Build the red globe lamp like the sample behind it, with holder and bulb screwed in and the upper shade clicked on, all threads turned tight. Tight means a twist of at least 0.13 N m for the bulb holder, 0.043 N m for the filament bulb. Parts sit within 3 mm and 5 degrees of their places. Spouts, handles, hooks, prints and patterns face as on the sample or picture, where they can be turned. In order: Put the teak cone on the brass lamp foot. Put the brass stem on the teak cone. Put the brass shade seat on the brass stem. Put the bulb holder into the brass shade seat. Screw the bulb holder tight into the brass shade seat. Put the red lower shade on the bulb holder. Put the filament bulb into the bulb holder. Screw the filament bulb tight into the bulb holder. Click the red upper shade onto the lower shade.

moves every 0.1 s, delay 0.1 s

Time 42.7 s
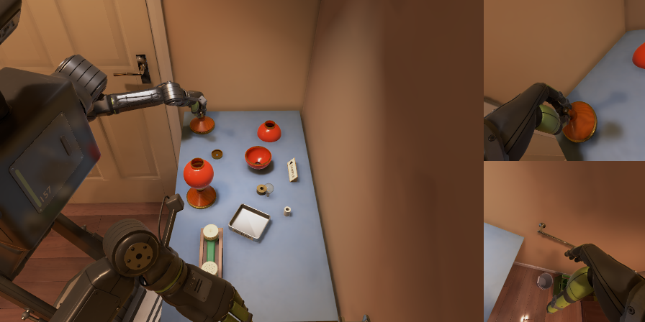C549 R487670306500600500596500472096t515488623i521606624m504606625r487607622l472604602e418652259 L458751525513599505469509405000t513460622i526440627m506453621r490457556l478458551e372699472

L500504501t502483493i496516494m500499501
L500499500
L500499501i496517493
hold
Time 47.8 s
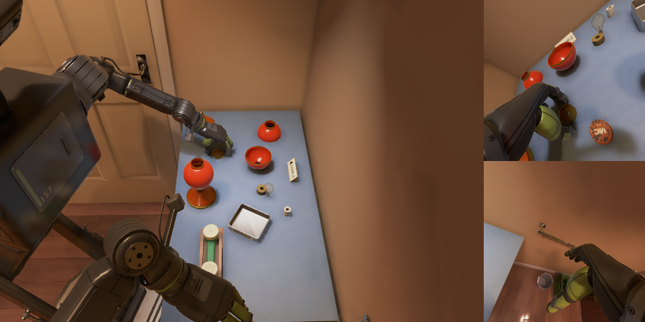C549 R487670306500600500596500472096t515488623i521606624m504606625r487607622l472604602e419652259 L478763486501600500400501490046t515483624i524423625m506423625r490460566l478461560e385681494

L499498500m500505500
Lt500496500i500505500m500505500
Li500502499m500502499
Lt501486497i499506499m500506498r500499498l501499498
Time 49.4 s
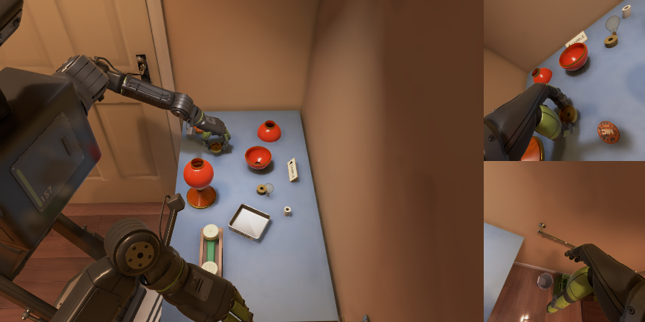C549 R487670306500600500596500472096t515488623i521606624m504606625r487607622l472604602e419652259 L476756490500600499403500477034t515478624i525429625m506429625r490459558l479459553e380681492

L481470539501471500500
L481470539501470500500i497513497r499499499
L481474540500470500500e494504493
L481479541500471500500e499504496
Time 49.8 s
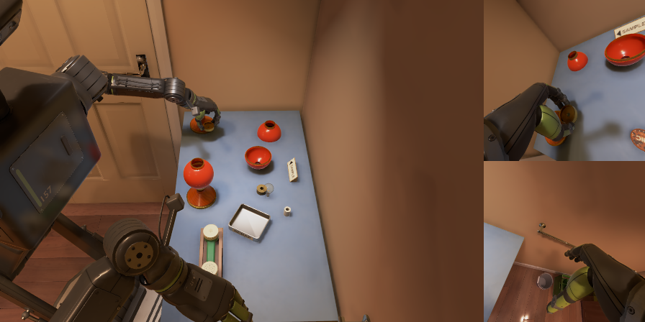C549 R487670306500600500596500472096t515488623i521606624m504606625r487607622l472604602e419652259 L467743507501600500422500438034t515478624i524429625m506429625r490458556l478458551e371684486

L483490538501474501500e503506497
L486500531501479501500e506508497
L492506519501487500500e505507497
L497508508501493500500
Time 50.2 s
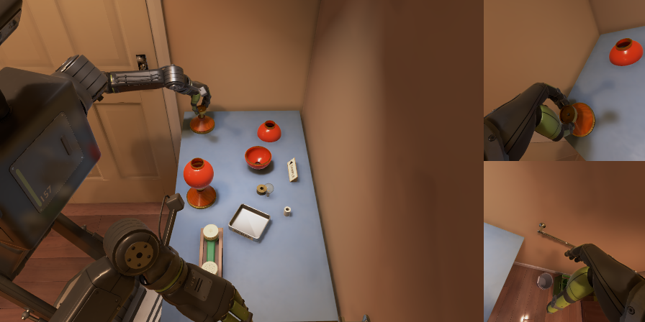C549 R487670306500600500596500472096t515488623i521606624m504606625r487607622l472604602e418652259 L460739523500600499451500413034t515478624i523428625m506429625r490458556l478458551e372687485

L499505501
hold
hold
hold
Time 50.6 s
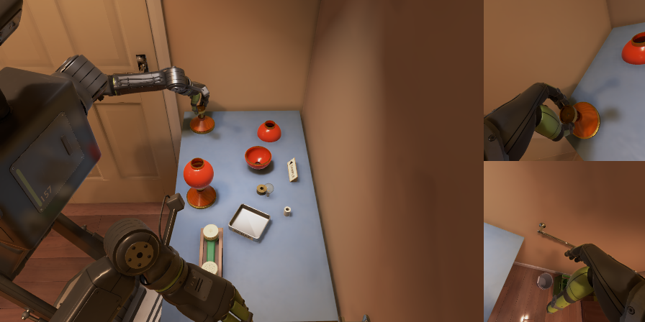C549 R487670306500600500596500472096t515488623i521606624m504606625r487607622l472604602e418652259 L459742525500600500456500410034t515478624i523428625m506429625r490458556l478458551e373688484

hold
L501499501
L501500502
L501500501
L501501501
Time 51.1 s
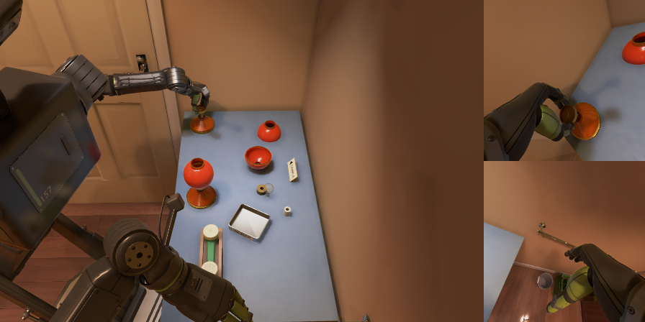C549 R487670306500600500596500472096t515488623i521606624m504606625r487607622l472604602e418652259 L459742526500600500456500410034t515478624i523428625m506429625r490458556l478458551e373688484

L500501500
L499501499
L499501499
L500501499
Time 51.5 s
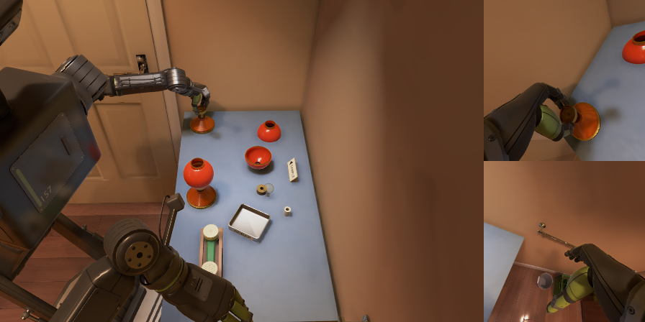C549 R487670306500600500596500472096t515488623i521606624m504606625r487607622l472604602e418652259 L460743526500600500456500410034t515478624i523428625m506429625r490458556l478458551e374689484

L500501499
L499501500
L499502500
L499503499
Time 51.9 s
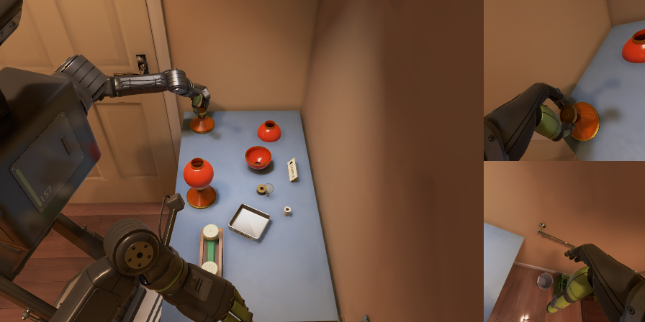C549 R487670306500600500596500472096t515488623i521606624m504606625r487607622l472604602e418652259 L460745526500600500456500410034t515478624i523428625m506429625r490458556l478458551e374689484

L499504499
L499504499
L500504499
L500503499
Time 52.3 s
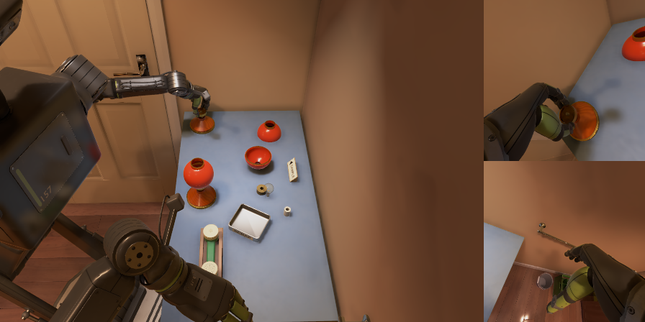C549 R487670306500600500596500472096t515488623i521606624m504606625r487607622l472604602e418652259 L460747526500600500456500410034t515478624i523429625m506429625r490458556l478458551e374690483

L499498499
hold
hold
hold
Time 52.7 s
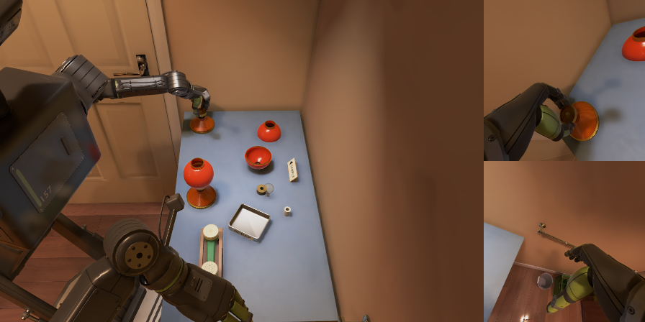C549 R487670306500600500596500472096t515488623i521606624m504606625r487607622l472604602e418652259 L460746526500600500456500410034t515478624i523428625m506429625r490458556l478458551e374690483

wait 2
L499500500t500482496i499509498m500509497r500499500
Lt500495499i500503499m500503499r500499500
Lt500501500i500499500m500499500r500501500
L499498499t500503500i500496500m500497500r500501500
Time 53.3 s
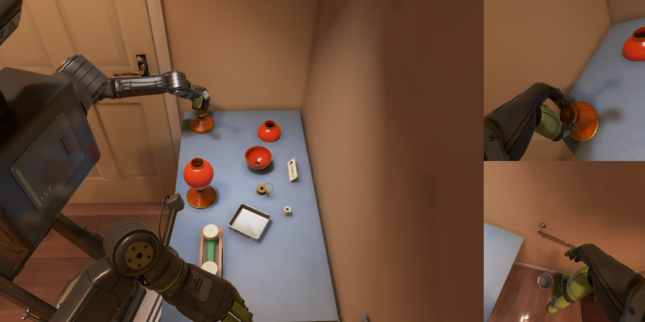C549 R487670306500600500596500472096t515488623i521606624m504606625r487607622l472604602e418652259 L460746526500600500456500410036t515479624i524428625m506428625r490457556l478458551e374690483

L500493499t500505500i500495500m500495500
L500486499t500510500i500489500m500489500r500501502l500500503
L503474498500502500500t500508500i500492500m500491500r500501506l500501504
L508465497500504500500t500505500i500496500m500495500r500501505l501503504
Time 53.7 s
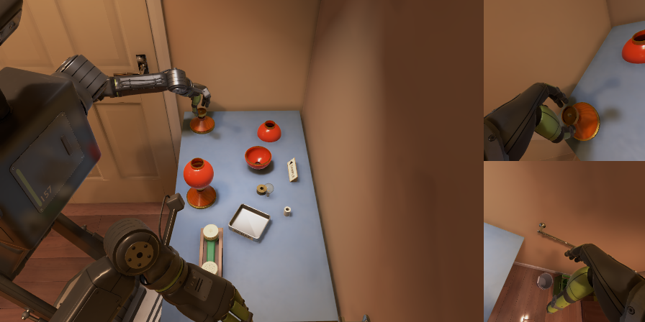C549 R487670306500600500596500472096t515488623i521606624m504606625r487607622l472604602e418652259 L460743526500600500456500410051t515486624i524420626m506420626r490459557l478458553e374689483

L516458493500506500500t500501500l501502505
L523455488500507500500r500500502l500500503e515484519
L529457482500507500500r500500502l500500503e522485520
L532462477500507500500r500500502e528489517
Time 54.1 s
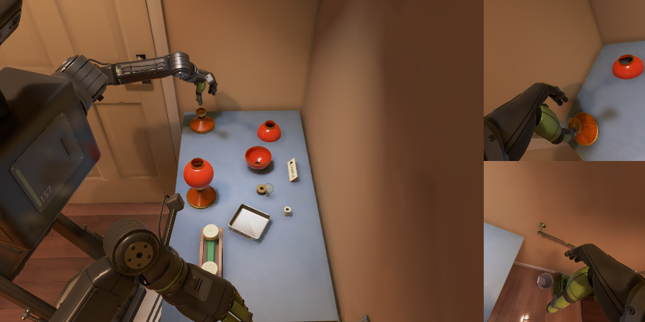C549 R487670306500600500596500472096t515488623i521606624m504606625r487607622l472604602e419652259 L468725522500600500448500415056t515489624i524418625m506417626r490460562l478460558e377684489

L534468471500506500500r500500502e532491515
L534475466500506500500r500500502l501500501e534490514
L533483461500507500500r500500502e535491512
L532488457499507500500e535490510
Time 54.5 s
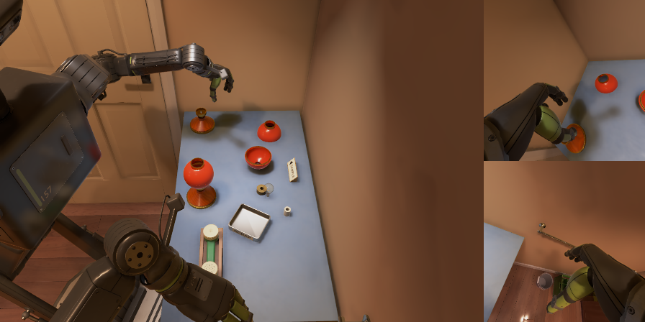C549 R487670306500600500596500472096t515488623i521606624m504606625r487607622l472604602e419652259 L483712509500600501440501420056t515489624i524418625m506417626r490460565l479461559e390679496

L531493454499507500500r500500501e537489508
L529498454500507500500e538487507
L528503452500507500500e539484506
L526505453499507499500e540482503
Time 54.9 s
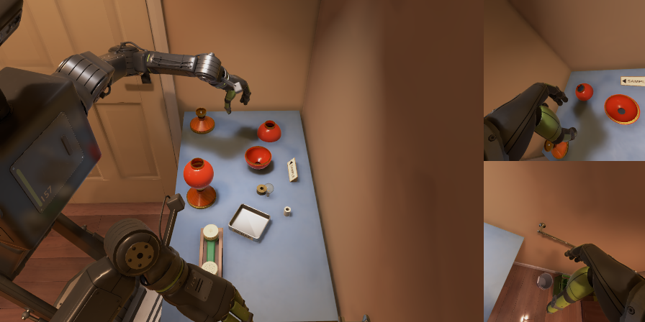C549 R487670306500600500596500472096t515488623i521606624m504606625r487607622l472604602e418652259 L497711490500600501432500427056t515489624i524418625m506417626r490460566l479461560e406674500

L524507456499507499500
L521510460499506500500
L521512461499506500500e532518483
L523514458499506499500e528541471
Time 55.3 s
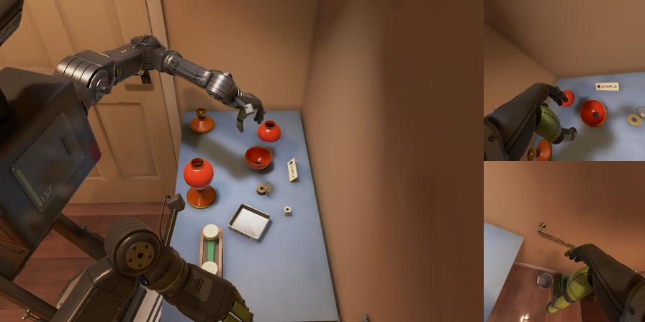C549 R487670306500600500596500472096t515488623i521606624m504606625r487607622l472604602e418652259 L508714472500600501425500434056t515489624i524418625m506417626r490460566l479461560e424667501

L524518453499507499500
L524519454500508499500
L524522456500508499500
L523525458500507499500
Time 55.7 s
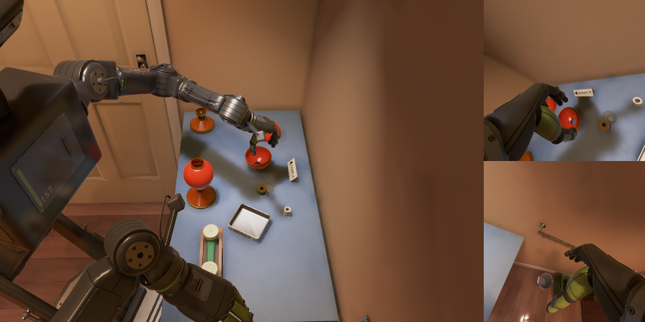C549 R488670306500600500596500472096t515488623i521606624m504606625r487607622l472604602e418652259 L519723453500600500419500442056t515489624i524418625m506417626r490460566l479461560e436683487

L523527459500507500500
L522529461500507500500
L521532463499507499500
L521534465499507499500
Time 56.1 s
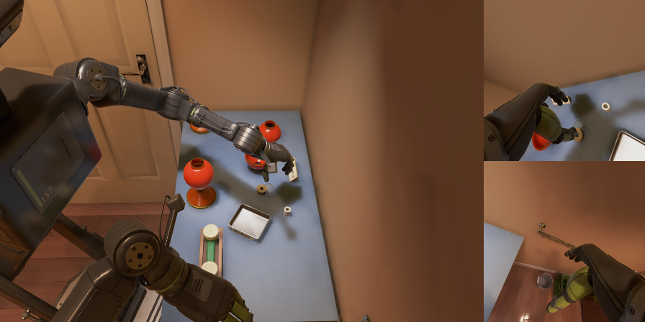C549 R487670306500600500596500472096t515488623i521606624m504606625r487607622l472604602e418652259 L529736435499600500413500451056t515489624i524418625m506417626r490460566l479461560e445693472

L519534470500506499500
L515531476500505499500
L509525484499504499500
L505517492499503499500
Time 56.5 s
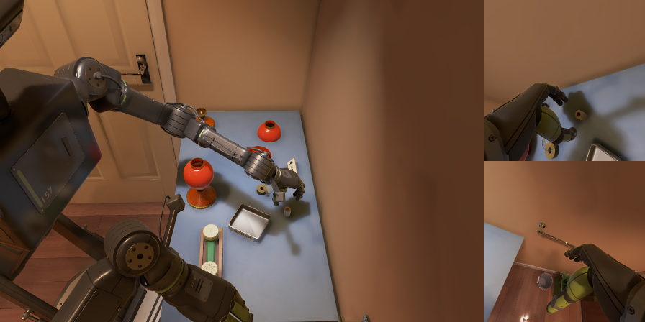C549 R487670306500600500596500472096t515488623i521606624m504606625r487607622l472604602e418652259 L537750423500600500409500459056t515489624i524418625m506417626r490460566l479461560e450698458

L501510497
hold
L499500500
hold
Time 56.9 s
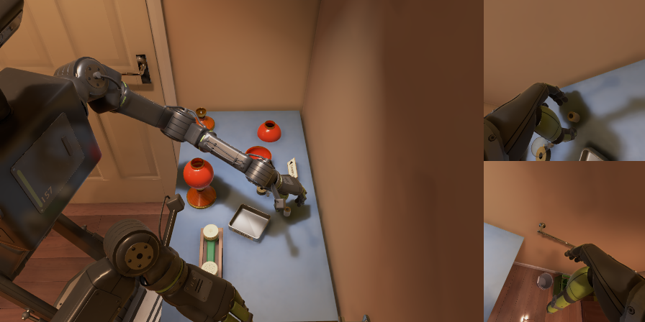C549 R487670306500600500596500472096t515488623i521606624m504606625r487607622l472604602e418652259 L538754421500600500408500461056t515489624i524418625m506417626r490460566l479461560e450699455

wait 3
L499499501
hold
L499499501
hold
hold
Lt500495500i500505500m500505500
L499501500
L498503499t500495500i500505500m500505500
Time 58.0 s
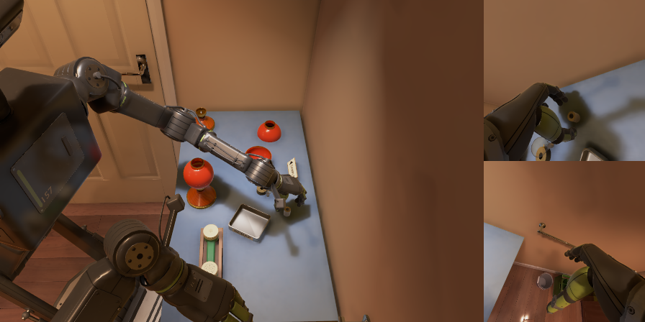C549 R487670306500600500596500472096t515488623i521606624m504606625r487607622l472604602e418652259 L538754421500600500408500461055t515488624i524419625m506418626r490460566l479461560e450699455

L498504498t500496500i500505500m500505500
L499504499t500496500i500505500m500506500
L499504499t500496500i500505500m500506500
L499504499t500496500i500505500m500506500
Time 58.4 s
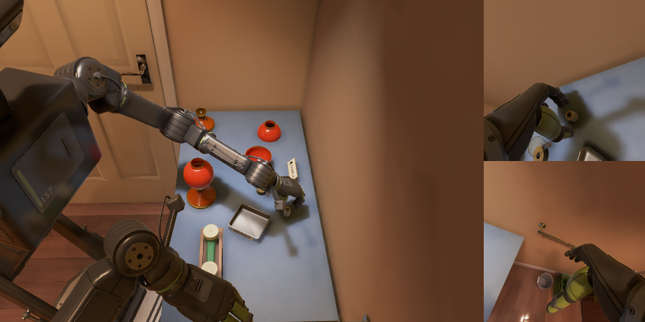C549 R487670306500600500596500472096t515488623i521606624m504606625r487607622l472604602e418652259 L538756421500600500408500460042t515482624i524426626m506425626r490460566l479461560e450699454

L499505500t500496500i500505500m500506500
L499504501t500496500i500505500m500506500
L499504500t500495500i500506500m500506500
L499503500t500495500i500506500m500506500
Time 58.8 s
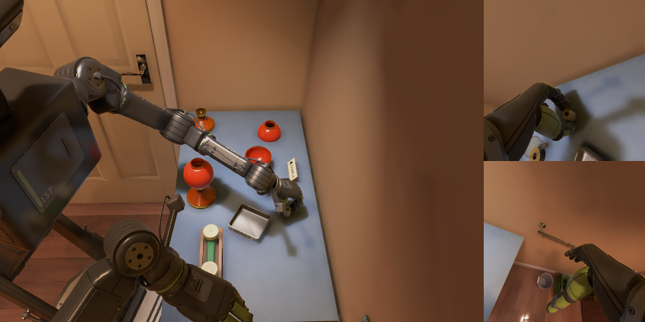C549 R487670306500600500596500472096t515488623i521606624m504606625r487607622l472604602e418652259 L538759421500600500408500460031t515478624i524432626m506433626r490460566l479461560e450700453

L499502500t500495500i500506500m500506500
Lt500495500i500506500m500506500
Lt500495500i500506500m500506500
Lt500495500i500506500m500506500
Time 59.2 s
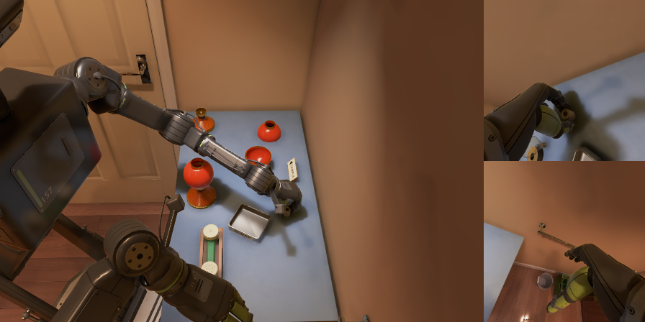C549 R487670306500600500596500472096t515488623i521606624m504606625r487607622l472604602e418652259 L538760421500600500408500461018t515472625i524439626m506440626r490460566l479461560e450700453

Lt500498499i500502499m500502499
Lt501490497i499504498m500504497r500500499l500500499
Lt501482494i498507497m500507496r500500497l500500497
Lt502478493i498509497m499509496
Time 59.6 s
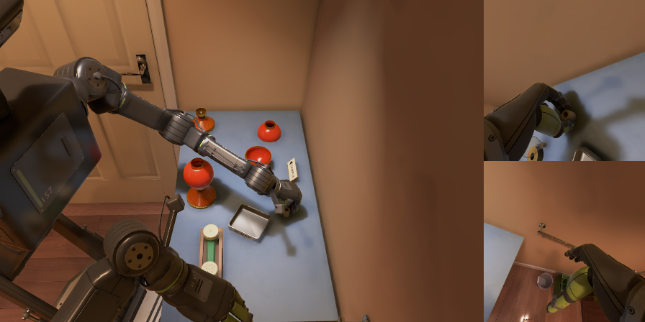C549 R487670306500600500596500472096t515488623i521606624m504606625r487607622l472604602e418652259 L538760421500600500408500460015t515472625i524442625m506442626r490460566l479461560e450700453

Lm499509496r500500497
Li498511496m499510495r500500497l501499498
L499497500t501481494l501499498
L499494500r500500497l501499498e503496502
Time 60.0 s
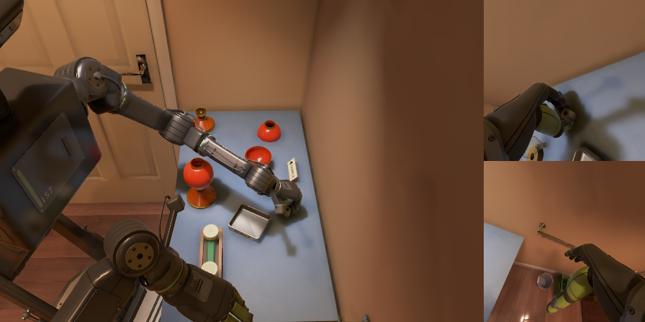C549 R487670306500600500596500472096t515488623i521606624m504606625r487607622l472604602e418652259 L538760421500600500408500461012t516469624i524441626m506443625r490460562l479460556e450700453

L499491500r500500497l500500498
L500490500
L499492500m500509496r500499497l500500498
hold
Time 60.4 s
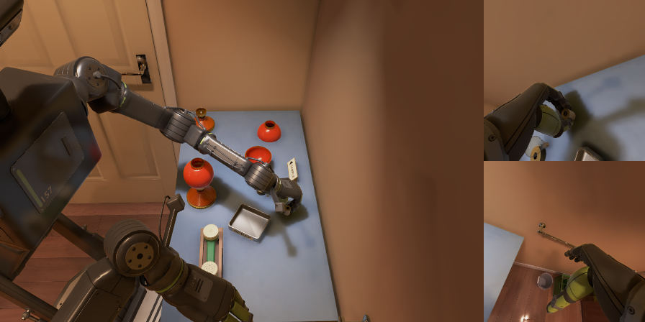C549 R487670306500600500596500472096t515488623i521606624m504606625r487607622l472604602e418652259 L538757421500600500408500461012t515469624i524441626m506443625r490460559l479460554e450699454

hold
Lr499499499l500499498
Le505495503
Le510488508
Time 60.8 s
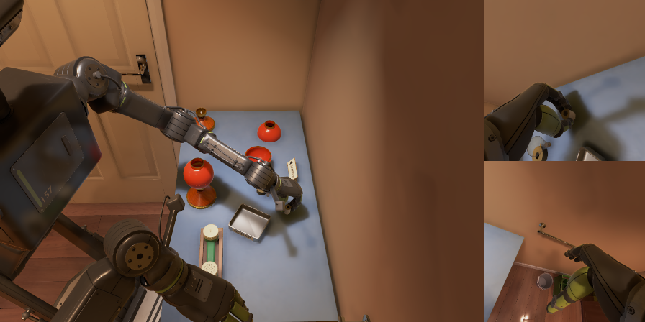C549 R487670306500600500596500472096t515488623i521606624m504606625r487607622l472604602e418652259 L538756421500600500408500460012t515469624i524442626m506443625r490459557l479459552e450699454

Lr500498499e514483511
Le515482510
Le514481509
L499499500e514481507
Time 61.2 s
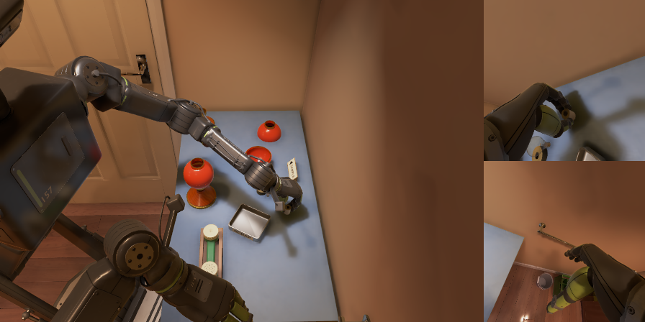C549 R487670306500600500596500472096t515488623i521606624m504606625r487607622l472604602e418652259 L538756421501600500408501460012t515469624i524442626m506443625r490457556l478459551e455693459

Le514481505
L498499500500500501500e514481503
Le513481502
Le513481501
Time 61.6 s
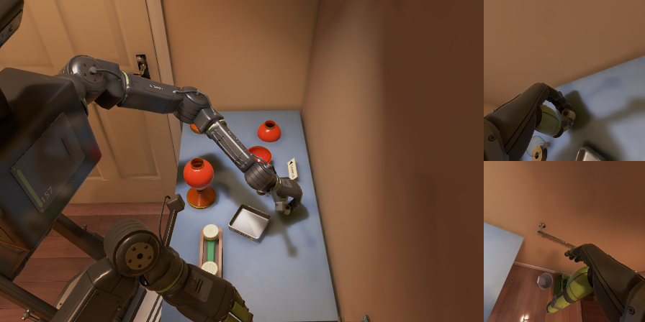C549 R487670306500600500596500472096t515488623i521606624m504606625r487607622l472604602e418652259 L538756421500600500408500460012t515469624i524442626m506443625r490457556l478459551e461684462

Le513481500
L499499500e512482498
Le512482497
Le512481496
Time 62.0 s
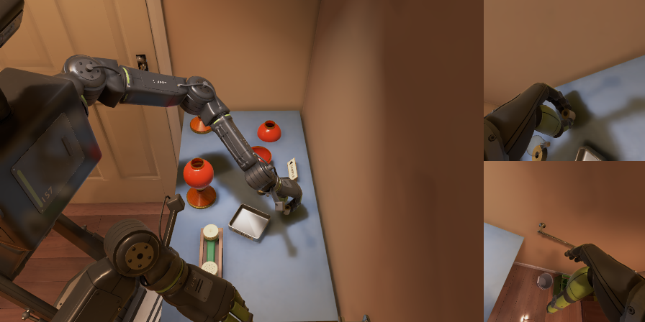C549 R487670306500600500596500472096t515488623i521606624m504606625r487607622l472604602e418652259 L538756421500600500408500460012t515469624i524442626m506443625r490457556l478459551e466676462

Le512482494
L499498500e508486495
Le504494497
hold
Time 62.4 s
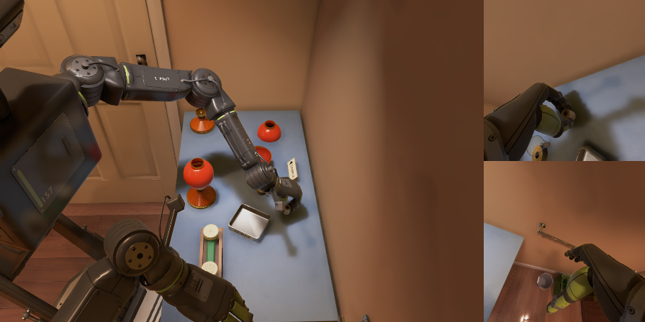C549 R487670306500600500596500472096t515488623i521606624m504606625r487607622l472604602e418652259 L538756421501600500408500460012t515469624i524442626m506443625r490457556l478459551e470669461

hold
hold
L499493500500498500500
L499487501500496500500
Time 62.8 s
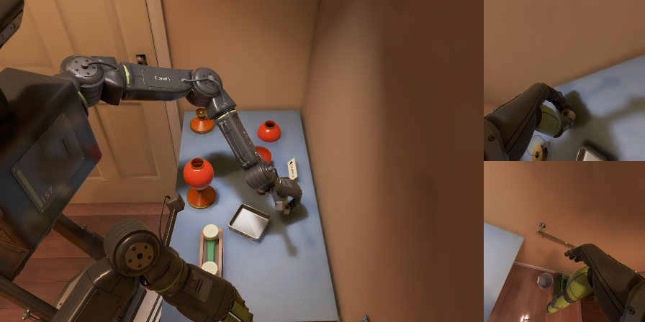C549 R487670306500600500596500472096t515488623i521606624m504606625r487607622l472604602e418652259 L538756421500600500408500460012t515469624i524442626m506443625r490457556l478459551e471668461

L498477505500491500500
L495469511500486500500
L491465521500481500500
L486466531501478500500
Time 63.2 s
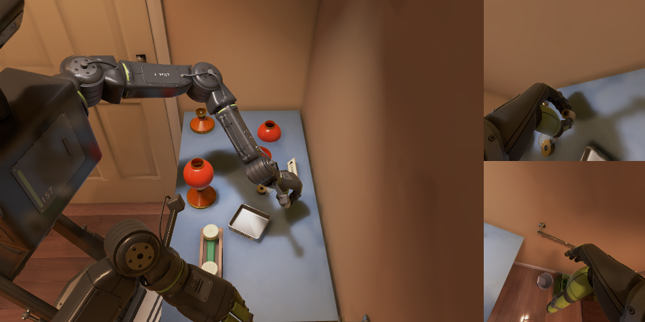C549 R487670306500600500596500472096t515488623i521606624m504606625r487607622l472604602e418652259 L537748423500600500414500449012t515469624i524442626m506443625r490457556l478459551e470665464

L481471538501476500500e492485521
L478477542500476500500e489486523
L475482543500476500500e486489524
L471485544501475500500e484491524
